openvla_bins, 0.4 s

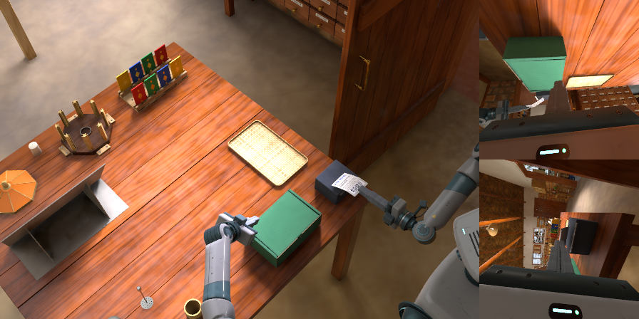R 438 110 1975, -69 -52 51, 12 61 78, 0. L 52 210 1901, 45 -9 89, -81 -46 36, 0. Base. Camera 1848, -6 -56 -83

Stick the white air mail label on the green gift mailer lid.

70 155 102 128 127 127 0 128 128 128 128 128 128 0 128 128 128
